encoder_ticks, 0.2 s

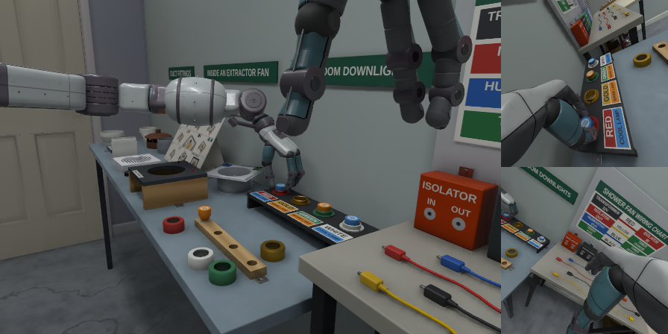R joints 41 108 10 132 90 -66 48, 551 -369 356, 0 0 -100, 100 0 0, 119, tips 21 -14 152, 30 130 154, 6 130 155. L joints 112 42 -85 69 110 -58 -48, 900 228 76, 2 -1 -100, -42 91 -1, 24, tips 33 -34 153, 28 -82 155, 5 -74 152. Torso joints 384. Base. Camera 332 -561 379, 49 83 -25, 86 -50 1
2516,3282,2157,3549,3077,1302,2590,119,21,-14,152,30,130,154,6,130,155,3318,2529,1084,2830,3303,1389,1504,24,33,-34,153,28,-82,155,5,-74,152,384,0,0,2048

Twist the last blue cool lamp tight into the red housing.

2517,3282,2157,3549,3078,1301,2590,119,21,-14,152,30,130,154,6,130,155,3328,2528,1071,2829,3314,1391,1499,41,26,-24,153,28,-90,154,5,-89,153,384,0,0,2048
